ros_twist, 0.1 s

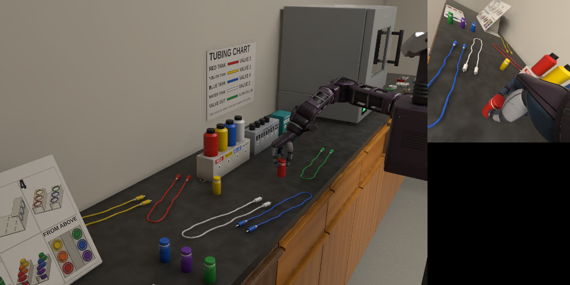R 441 128 82, -14 15 -98, 70 72 1, 13, tips 13 21 104, 13 56 105, 5 38 53, -8 35 48, -18 35 43. Base. Camera -104 1356 653, 53 -77 -35, -83 -56 1

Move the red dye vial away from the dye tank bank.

twist: {linear: {x: 0.002, y: -0.032, z: -0.001}, angular: {x: -0.03, y: -0.02, z: -0.04}}
gripper: {position: 0.000}
thumb: {thumb_x: 0.000, thumb_y: 0.000, thumb_z: 0.000}
index: {index_x: 0.000, index_y: 0.000, index_z: 0.000}
middle: {middle_x: 0.000, middle_y: 0.000, middle_z: 0.000}
ring: {ring_x: 0.000, ring_y: 0.000, ring_z: 0.000}
little: {little_x: 0.000, little_y: 0.000, little_z: 0.000}
cmd_vel: {linear: {x: 0.000, y: 0.000}, angular: {z: 0.00}}
